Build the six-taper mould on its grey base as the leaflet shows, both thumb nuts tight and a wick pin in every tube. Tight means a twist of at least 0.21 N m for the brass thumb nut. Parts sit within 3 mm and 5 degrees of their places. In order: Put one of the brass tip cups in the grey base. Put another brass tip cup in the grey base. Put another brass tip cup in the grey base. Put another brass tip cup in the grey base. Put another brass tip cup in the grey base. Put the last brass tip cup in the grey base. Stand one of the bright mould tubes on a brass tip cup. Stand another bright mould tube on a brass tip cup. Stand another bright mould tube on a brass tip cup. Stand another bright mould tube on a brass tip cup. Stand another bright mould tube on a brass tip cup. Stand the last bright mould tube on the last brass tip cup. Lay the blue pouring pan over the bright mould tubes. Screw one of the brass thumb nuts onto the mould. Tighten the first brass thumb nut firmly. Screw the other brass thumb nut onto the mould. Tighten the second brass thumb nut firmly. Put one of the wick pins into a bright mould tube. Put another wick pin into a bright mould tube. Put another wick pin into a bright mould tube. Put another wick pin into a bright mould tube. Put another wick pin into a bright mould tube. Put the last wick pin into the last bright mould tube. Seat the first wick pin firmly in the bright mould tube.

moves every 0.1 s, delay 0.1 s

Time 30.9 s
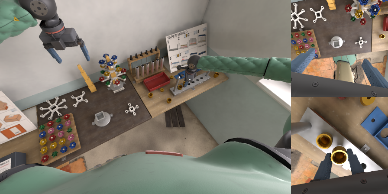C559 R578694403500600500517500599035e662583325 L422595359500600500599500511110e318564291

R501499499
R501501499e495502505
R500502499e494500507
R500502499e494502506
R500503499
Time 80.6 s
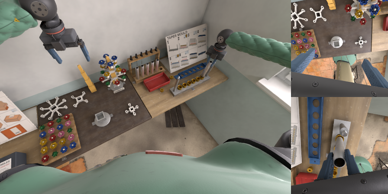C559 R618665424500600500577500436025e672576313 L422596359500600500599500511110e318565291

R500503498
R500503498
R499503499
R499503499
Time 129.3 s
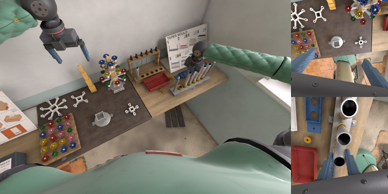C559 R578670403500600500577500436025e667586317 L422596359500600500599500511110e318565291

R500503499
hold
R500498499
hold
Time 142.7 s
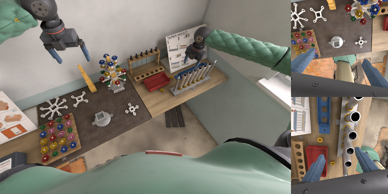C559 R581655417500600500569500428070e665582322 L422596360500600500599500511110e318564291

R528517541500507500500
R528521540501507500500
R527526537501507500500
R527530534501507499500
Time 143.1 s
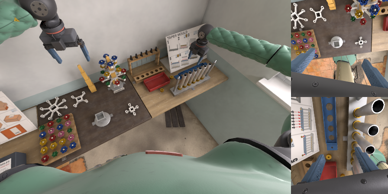C559 R593665434499600500561500421070e660586327 L422596359500600500599500511110e318564291

R525534530501507499500
R524539528501506499500e475517519
R521543524501506499500e473518520
R518545519501507499500
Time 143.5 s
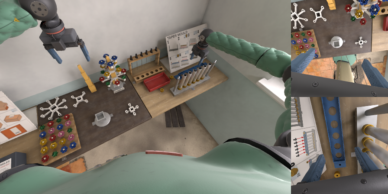C559 R603682446500600500553500416070e653592332 L422596359500600500599500511110e318564291

R514545513501507500500
R508539507501505500500
R504530503501503499500
R501522499
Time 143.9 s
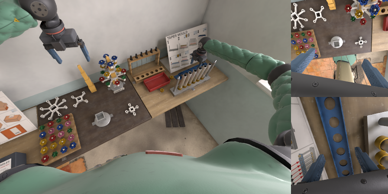C559 R606697449500600500548500412070e646600334 L422596359500600500599500511110e318564290

R500510499
R498503499500500500500
R499499499
hold
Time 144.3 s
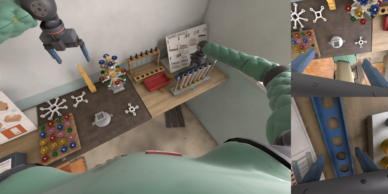C559 R606700449501600500548500412070e644601335 L422596359500600500599500511110e318564291

hold
hold
hold
R500498498
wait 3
R499502499
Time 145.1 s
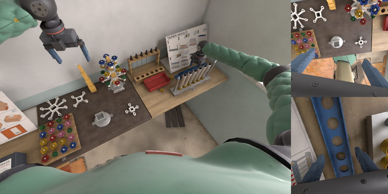C559 R606700449501600500548500412070e645601335 L422596359500600500599500511110e318564291

R499508499500501501500
R499514499
R500517499e484508508
R500514499501500500500
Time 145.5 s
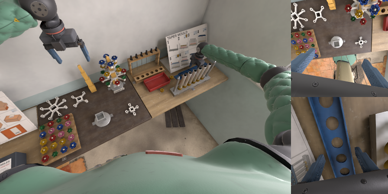C559 R606707449500600500547500412070e642603335 L422596359500600500599500511110e318564291

R500507499
R499503498
hold
hold
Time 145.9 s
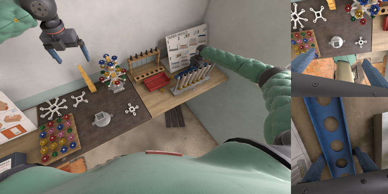C559 R606708449500600500547501412070e642604336 L422596359500600500599500511110e318564291

R500498499500500500460
R500498499500500500460
R500498499500500500460
R500498499500500500460
R500497499500500500490
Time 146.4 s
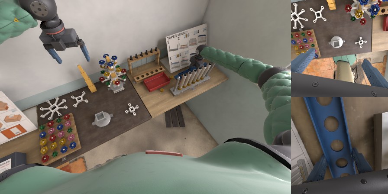C559 R606708449500600500547500412056e642604336 L422596359500600500599500511110e318564291

R500490499500500500490
R500480499500500500490
R499463498
R498450496
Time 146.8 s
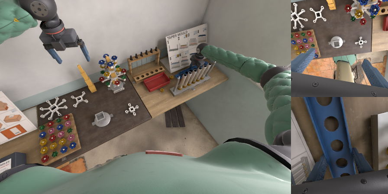C559 R606699448500600500547500412056e645601334 L422596359500600500599500511110e318564290

R498443494
R496442491e511479501
R494442487e513478498
R491445482e513480496
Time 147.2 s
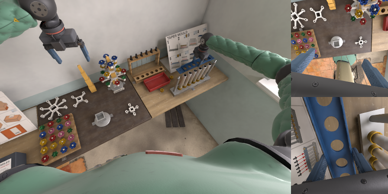C559 R604679445500600501547501412056e653591331 L422596359500600500599500511110e318564291

R488449475e514483493
R486454469e514485491
R485459461e516486487
R485464455
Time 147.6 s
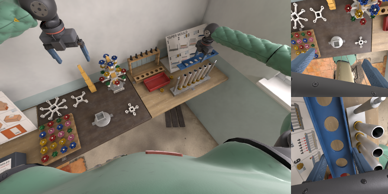C559 R599658431500600501547501412056e663583324 L422596359500600500599500511110e318564291

R486472453
R487478452
R490488457
R492497466
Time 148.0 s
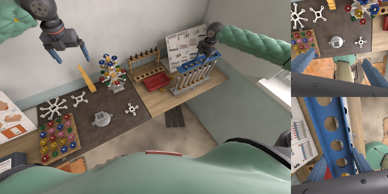C559 R594652415500600501547501412056e671579314 L422596359500600500599500511110e318565291

R495505480
R498508492500501500500
R499505497
R499500499500500500500
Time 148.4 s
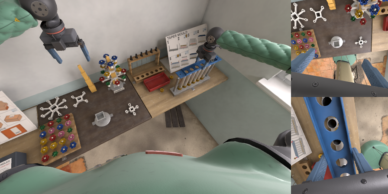C559 R593655410500600500546501411056e672579312 L422596360500600500599500511110e318565291

hold
hold
hold
hold
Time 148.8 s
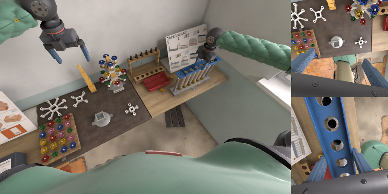C559 R593655410499600500546501411056e672579312 L422596359500600500599500511110e318565291

hold
R498497499
hold
hold
hold
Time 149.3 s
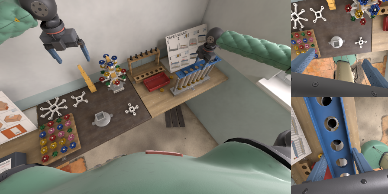C559 R593655410499600500546501411056e672579312 L422596359500600500599500511110e318565291

hold
R499500498
R499502498
R499503499
R500503499
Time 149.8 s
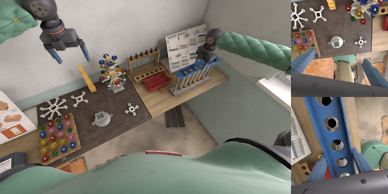C559 R593656410499600500546500411056e672580312 L422596359500600500599500511110e318565291

R499503499
R499503499
R499503499
R500503498
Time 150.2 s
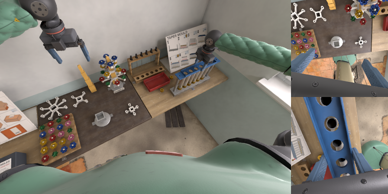C559 R593659410499600500546501411056e672581312 L422596359500600500599500511110e318565291

R500502498e495502507
R499502499
R499502499
R499503498
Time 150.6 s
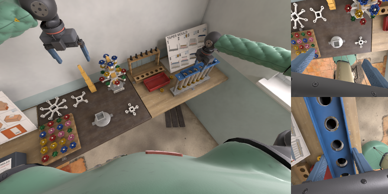C559 R593661410499600500546500411056e671581312 L422596359500600500599500511110e318565291

R499503499
R499503499
R499503498
R499503498
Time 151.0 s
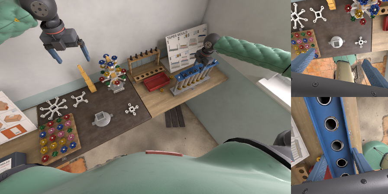C559 R593663410499600500546501411056e671582312 L422596359500600500599500511110e318565291

R499502499
R499497499
hold
hold
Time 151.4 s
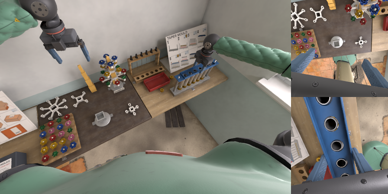C559 R593663411500600500546501411056e671582313 L422596360500600500599500511110e318565291

hold
hold
hold
R499497498500500500514
hold
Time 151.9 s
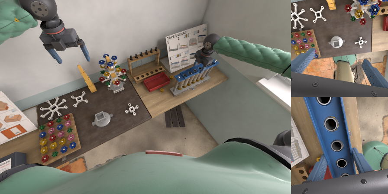C559 R593663410499600500546500411056e671582313 L422596359500600500599500511110e318565291

hold
hold
hold
R499492499
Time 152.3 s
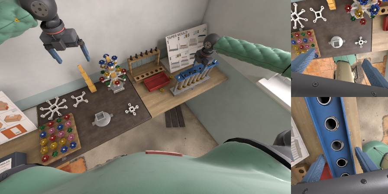C559 R593663410499600500546500411070e671582313 L422596359500600500599500511110e318565291

R499482499500499500473
R497468500500488500500
R493458502500473499500
R482457508500462499500
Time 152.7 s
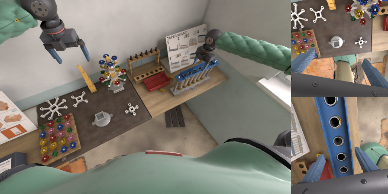C559 R591649412500600500567500426043e672578313 L422596359500600500599500511110e318565291

R469465514500456500500e479498532
R459479519499455500500e472502539
R454489522500454500500
R452502522500453500500
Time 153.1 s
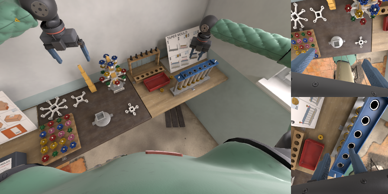C559 R577642419500600500597500474043e663578326 L422596360500600500599500511110e318565292

R455513519500453500500
R464526515500453500500
R473537510501453500500e471514524
R483545506501454500500
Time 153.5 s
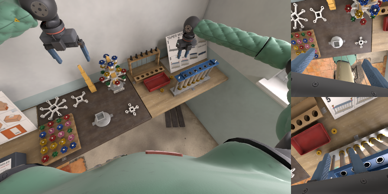C559 R562653426500600499591500541043e652583337 L422596359500600500599500511110e319564291

R488549504501453500500
R492551502500454500500
R495550502500454500500
R496552500500453500500e480516510
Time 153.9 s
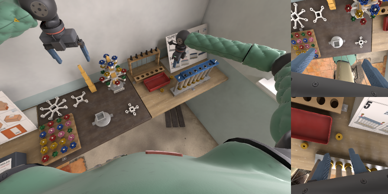C559 R557675428501600499545501589043e645590340 L422596359500600500599500511110e319564291

R498550500501454500500e482513509
R499544500501458500500
R500539499500464500500
R500527499500478501500
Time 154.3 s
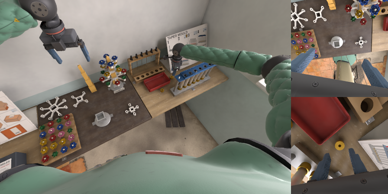C559 R556696428501600499482501598043e640595342 L422596359500600500599500511110e319564291

R501518498
R501508499501498500500
hold
R500499499
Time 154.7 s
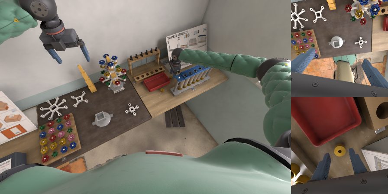C559 R557700428500600500478500597043e639598342 L422596359500600500599500511110e319564291

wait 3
R501498499
R502499499
hold
hold
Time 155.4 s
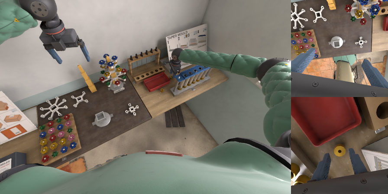C559 R557700428500600500478500597043e639598342 L422596359500600500599500511110e319564291

hold
R500504500
R500510500
R500512499
R500509499
